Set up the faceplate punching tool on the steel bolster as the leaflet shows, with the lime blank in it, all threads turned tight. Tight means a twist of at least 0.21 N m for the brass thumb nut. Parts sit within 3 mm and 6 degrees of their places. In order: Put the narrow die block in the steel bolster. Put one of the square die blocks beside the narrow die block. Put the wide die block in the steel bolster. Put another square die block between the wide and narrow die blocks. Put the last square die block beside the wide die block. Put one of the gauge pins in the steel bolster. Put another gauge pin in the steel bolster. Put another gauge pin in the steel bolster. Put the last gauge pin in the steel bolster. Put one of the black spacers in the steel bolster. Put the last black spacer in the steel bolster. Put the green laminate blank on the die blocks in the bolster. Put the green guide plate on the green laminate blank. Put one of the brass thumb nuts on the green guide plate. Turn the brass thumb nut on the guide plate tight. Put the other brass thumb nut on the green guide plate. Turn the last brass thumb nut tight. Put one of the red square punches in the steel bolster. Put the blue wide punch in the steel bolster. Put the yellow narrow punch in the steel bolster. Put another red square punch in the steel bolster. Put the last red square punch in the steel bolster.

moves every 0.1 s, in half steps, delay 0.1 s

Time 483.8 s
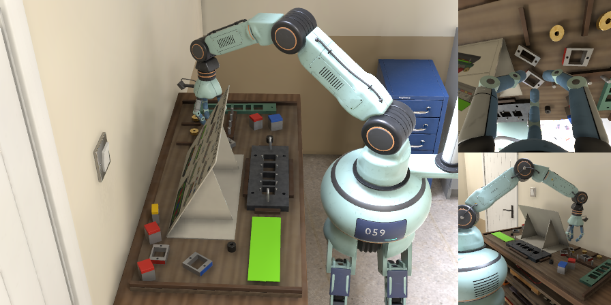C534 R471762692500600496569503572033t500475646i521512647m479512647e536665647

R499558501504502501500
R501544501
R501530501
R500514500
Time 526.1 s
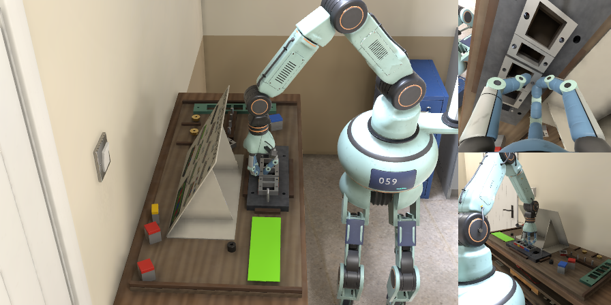C534 R512776636503600499400503508005t500486645i505507642m495507642e569650647

hold
R500502500t500515492i486489489m514490489
Rt500499500i499500500m501500500
Rt500498500i502501500m498501500
Rt500497500i502501500m498501500
hold
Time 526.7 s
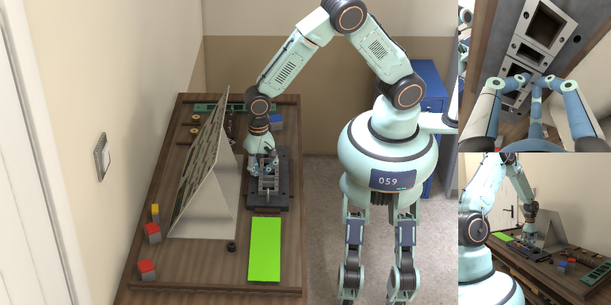C534 R512776636503600499400503508008t500484646i506508643m494508643e569650647

hold
hold
Rt500501500
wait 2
R500478500
R500458503500496500500i501500500m499500500
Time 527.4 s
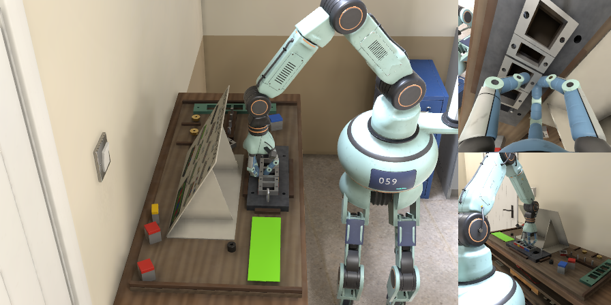C534 R512776636504600499400504508011t500482646i508509643m492509643e569651647

R501452517499476501500
R497456533496452502500t500498501i508500504m492500504
R495472547496434502500t500502500i503498502m497498502
R494490554494422503500t500499501i506500503m493501503
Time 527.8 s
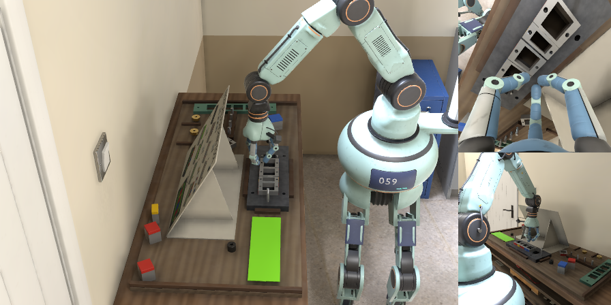C534 R512766640503600497401502483015t500482646i512509645m489509644e574646650

R494498554493418505500t500500501m497501502
R494500554495416506500
R495500555496416507500
R494500557496418507500
